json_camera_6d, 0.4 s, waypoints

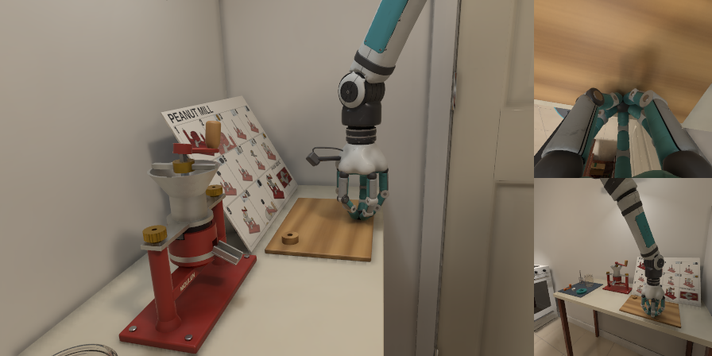R 199 70 806, 6 96 27, 85 -19 49, 15, tips 0 -15 146, 14 -5 147, 9 12 146, -9 13 146, -15 -6 146. Base. Camera 320, -6 -96 -27
{"arm": {"position": [0.199, 0.070, 0.806], "rotation": [-0.523, -0.197, 0.829, 0.850, -0.189, 0.492], "gripper": 0.015, "thumb": [0.000, -0.015, 0.146], "index": [0.014, -0.005, 0.147], "middle": [0.009, 0.012, 0.146], "ring": [-0.009, 0.013, 0.146], "little": [-0.015, -0.006, 0.146]}, "base": [0.000, 0.000, 0.000]}

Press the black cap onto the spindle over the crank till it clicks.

{"arm": {"position": [0.197, 0.035, 0.781], "rotation": [-0.535, -0.194, 0.823, 0.843, -0.192, 0.503], "gripper": 0.018, "thumb": [0.000, 0.010, 0.129], "index": [-0.022, 0.007, 0.116], "middle": [-0.012, -0.016, 0.118], "ring": [0.013, -0.017, 0.117], "little": [0.019, 0.007, 0.117]}, "base": [0.000, 0.000, 0.000]}
